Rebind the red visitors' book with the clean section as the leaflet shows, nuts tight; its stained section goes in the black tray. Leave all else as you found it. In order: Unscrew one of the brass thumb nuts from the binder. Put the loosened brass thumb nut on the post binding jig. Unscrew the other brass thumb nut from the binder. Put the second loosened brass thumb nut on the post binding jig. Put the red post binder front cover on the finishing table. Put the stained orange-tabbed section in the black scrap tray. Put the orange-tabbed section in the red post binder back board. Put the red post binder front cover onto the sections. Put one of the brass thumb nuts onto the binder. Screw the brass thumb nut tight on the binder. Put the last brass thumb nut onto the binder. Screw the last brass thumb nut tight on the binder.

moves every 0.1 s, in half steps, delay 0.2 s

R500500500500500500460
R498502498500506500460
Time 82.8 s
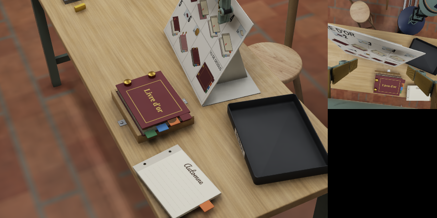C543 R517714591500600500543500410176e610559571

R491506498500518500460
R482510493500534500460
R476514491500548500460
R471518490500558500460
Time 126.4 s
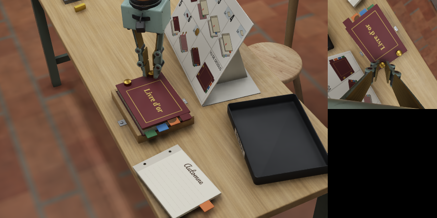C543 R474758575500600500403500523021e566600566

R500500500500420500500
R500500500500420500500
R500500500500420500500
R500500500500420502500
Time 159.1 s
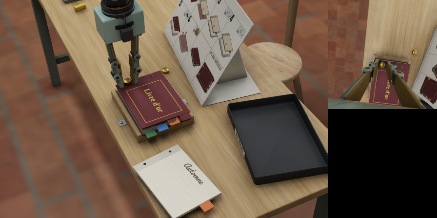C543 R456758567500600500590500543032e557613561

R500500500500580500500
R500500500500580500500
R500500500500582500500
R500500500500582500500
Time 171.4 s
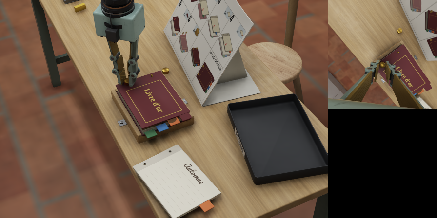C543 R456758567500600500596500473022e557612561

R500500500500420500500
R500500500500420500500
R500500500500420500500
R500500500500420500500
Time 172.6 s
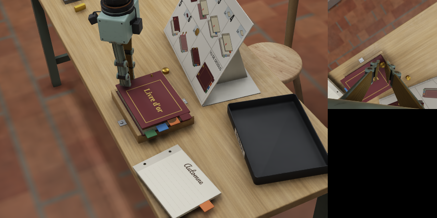C543 R456757567500600500526500597022e557612561

R495466503500508500500
R486464509500522500500
R473478516500536500500
R460492523500552498500
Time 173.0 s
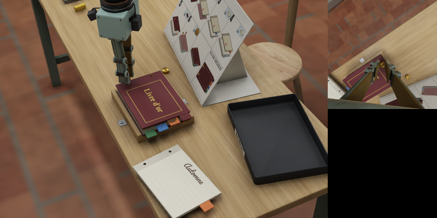C543 R455753567500600500529500596022e558610561

R450500527500564500500
R447512529500568502500
R451516528500566502500
R452530526501560504500
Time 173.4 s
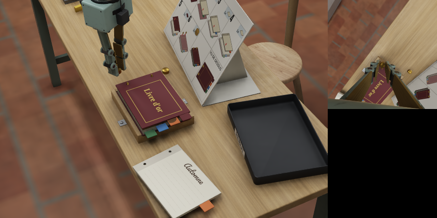C543 R447750571501600500562500578022e554617563

R458548523501554504500
R471570516503538504500
R482582510500522502500
R493572504501510504500
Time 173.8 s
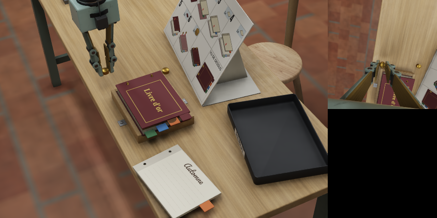C543 R438754576501600499589499546022e547632567

R498554500
R502532498
R500520500
hold
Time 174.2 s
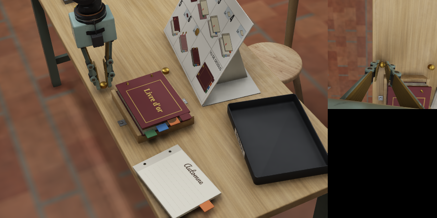C543 R435771578501600500595500532022e543642568

R500502500
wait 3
R500502500500500500514
hold
hold
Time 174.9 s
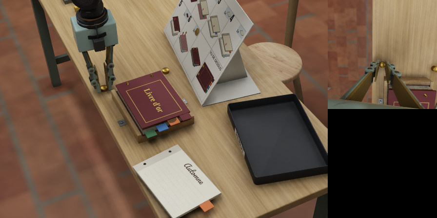C543 R435774578500600500595500532022e543642568

R500500500
hold
hold
hold
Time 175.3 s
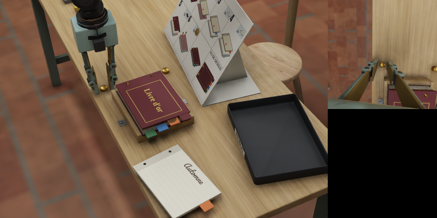C543 R435774578500600500595500532036e543643568

R500482500500500500540
R502460500500500500540
R511434494500500500540
R520422486500498498540
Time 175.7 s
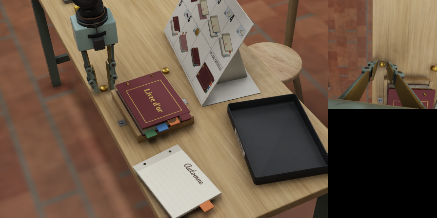C543 R435771578500600500595500532036e543642568

R535418472500496498540
R550426463500496498540
R564444454500496498540
R573466448502494498540
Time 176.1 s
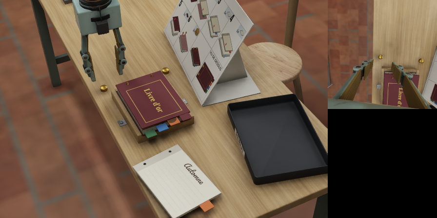C543 R441755574499600500594501534081e549628566

R581488445501494496540
R582500440499494496540
R581514445499494496535
R577526446499494494500
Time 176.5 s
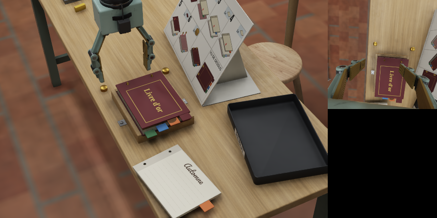C543 R457749562498600501592502538138e560607559

R564540454499494494500
R548548468
R527546480499498496500
R511540492
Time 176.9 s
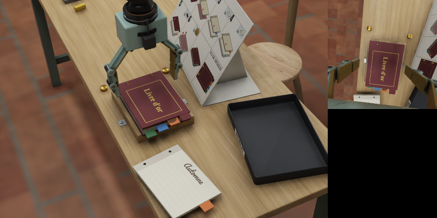C543 R472755552499600501591501542166e566598552

R502530500
R500518502
R500508500
hold
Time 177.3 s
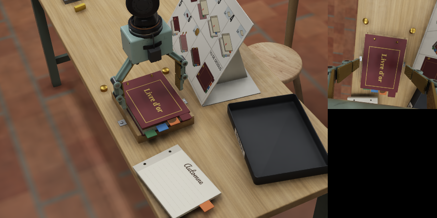C543 R475763550500600501591500543166e564601551

hold
hold
R500500500500500500471
hold
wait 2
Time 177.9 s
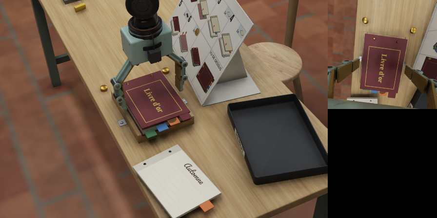C543 R475764550500600500591500543166e564602551

hold
hold
hold
hold
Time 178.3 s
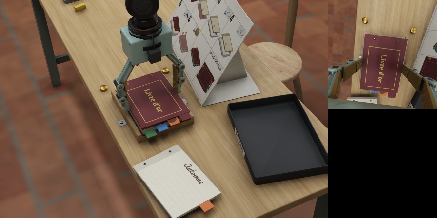C543 R475764550500600500591500543149e564602551

R500488500
R498472502
R496452509
R492442522
R480444551
R465452579
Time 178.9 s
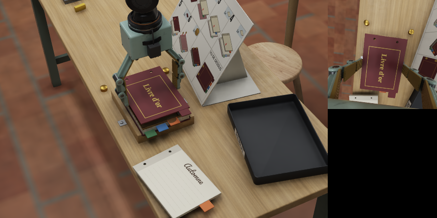C543 R474758551499600501591500543149e566598551

R458470594498500498500
R457480601
R456486603
R456492603
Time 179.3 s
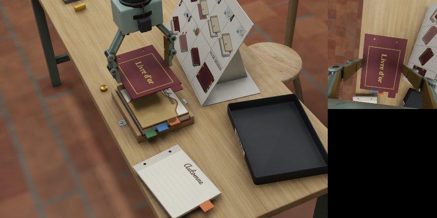C543 R468747566501600500590499543149e566599560

R456500603
R457508601
R457524599
R458542594
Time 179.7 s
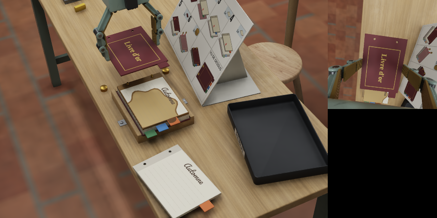C543 R458745588501600499590499543149e561607573

R465566581
R472582565
R480592543
R489592525
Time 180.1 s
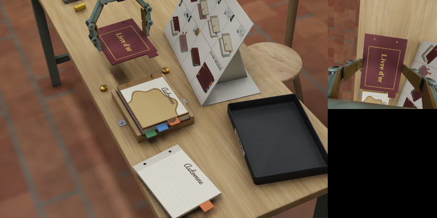C543 R450753608502600498590499543149e554623585

R496576509
R498556502
R502536498
R502520498
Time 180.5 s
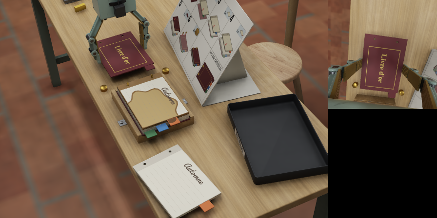C543 R446772615501600499591499543149e549637590

R500508498
hold
hold
hold
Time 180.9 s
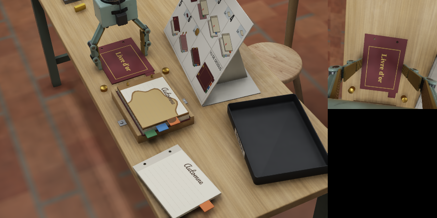C543 R447777615500600500591500542149e548639589

R500502500500500500515
hold
hold
hold
hold
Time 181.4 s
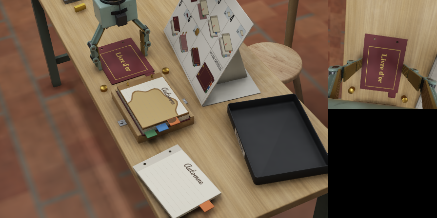C543 R446778615500600500590500543149e548639589

hold
R500496500
R500480500
R502460498
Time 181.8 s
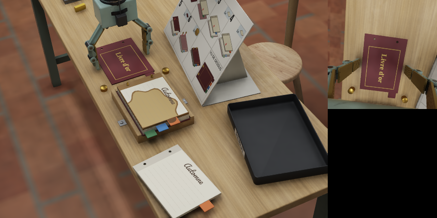C543 R446778615500600500590500543164e548639589

R509440482
R517430462
R526438438
R535456419
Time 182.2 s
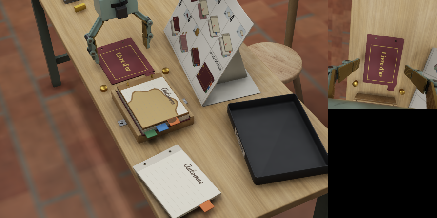C543 R448768612500600500590500543164e550633588

R538472408
R542480406
R540484404
R539486402
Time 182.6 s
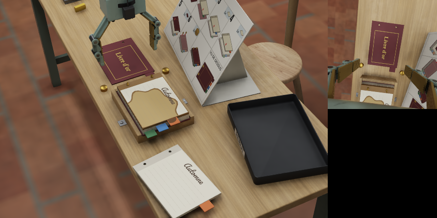C543 R454760597499600501591501542164e556617578

R542488404
R542488404
R540490404
R540494406
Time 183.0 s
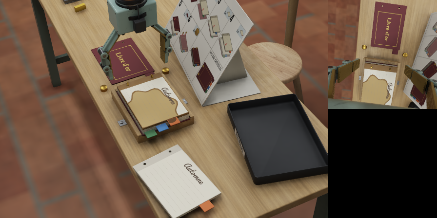C543 R465756573499600501591501542164e562605566

R536510415
R529526433
R516538460
R507540482
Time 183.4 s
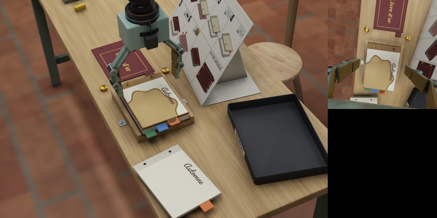C543 R473757554499600502591500542164e566599554

R501532496
R500520500
R500506502
hold
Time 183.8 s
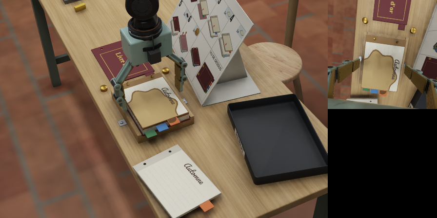C543 R475764550500600501591499542164e564602551

hold
hold
R500500500498500500467
hold
R500500500500500500500
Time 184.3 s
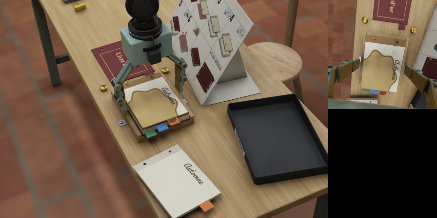C543 R475765550500600500590500543164e563602551

hold
hold
hold
hold
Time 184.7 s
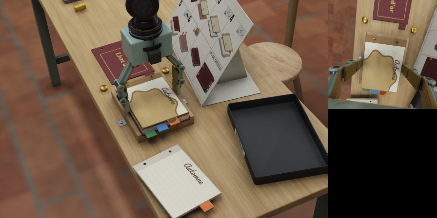C543 R475765550500600500591500543144e563602551

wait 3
R500486500
R500470500
R502454498
R506448491
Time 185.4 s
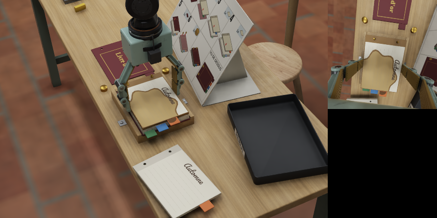C543 R475764550500600500591500543143e564602551

R527450472500502498500
R547456450500504498500
R564476432502506500500
R572492422502508498500
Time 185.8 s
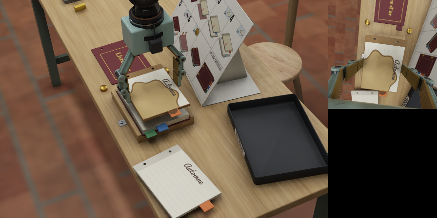C543 R477754547500600500591500542143e569595550

R575502419499508496500
R580504422499508496500
R584506430497508496500
R592506440497508496500
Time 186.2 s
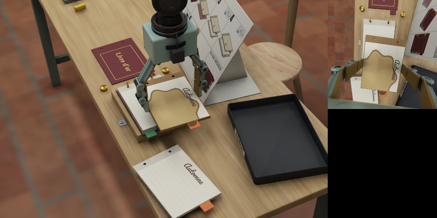C543 R492751531499600501593501537143e578585540

R599504457497508496500
R604504469497508496500
R607504484499508494500
R610506498499508494500
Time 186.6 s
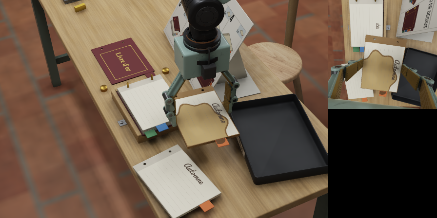C543 R512752518498600501595502530143e588577532

R610506510499508494500
R610506518499508496500
R606512521499508496500
R600520518501506494500
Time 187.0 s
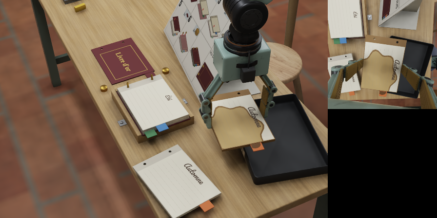C543 R536754517498600500597502524143e598568531

R577532515501504494500
R551540510501504494500
R526536505
R509524502
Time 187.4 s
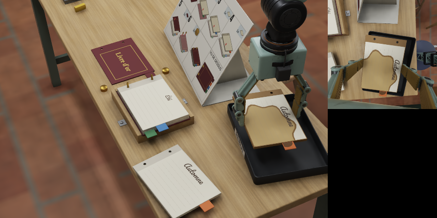C543 R557758521498600500598502519143e603565532

R502512502
hold
hold
hold
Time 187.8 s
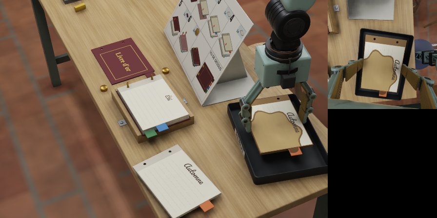C543 R561764522501600500598499518143e598568531

R505518495
R509536492
R505546495
R504542499
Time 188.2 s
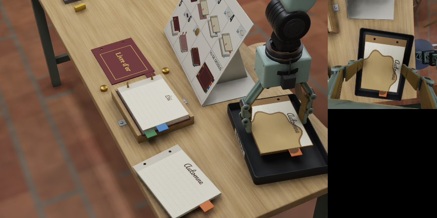C543 R562766522501600500598499518143e597569530

R500530500
R500518500
hold
hold
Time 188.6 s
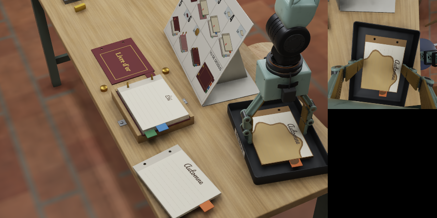C543 R562775521501600500598499518143e590576528

hold
R500500500
R500502500500500500510
R500502500500500500509
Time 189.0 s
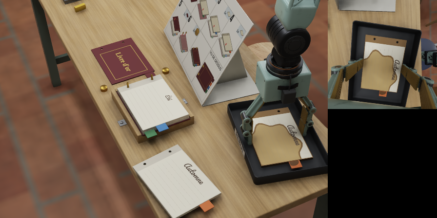C543 R562776521500600500598500518143e589576527

hold
hold
R500496500
R500480500
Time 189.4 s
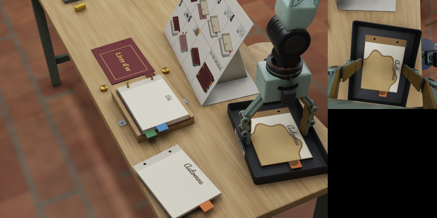C543 R562776521500600500598500518153e589577527

R500460500
R498436498
R488424492500498500500
R465430479500494500500
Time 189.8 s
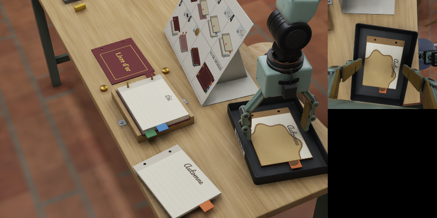C543 R562770521500600500598500518153e593573528

R438446466500490500500
R419470455502488498500
R412486449502486498500
R405498444500486500500
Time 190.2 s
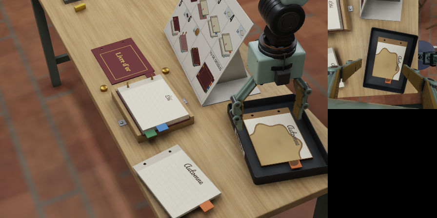C543 R553756516499600500597501524153e603565529

R405502444498486502500
R407502444498486502500
R407504446498486502500
R408504447497486505500
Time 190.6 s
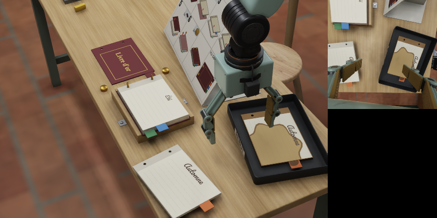C543 R533755504502600501594498534153e596571523

R407504446497486505500
R407506444497484505500
R407508446499484504500
R412516451499486504500
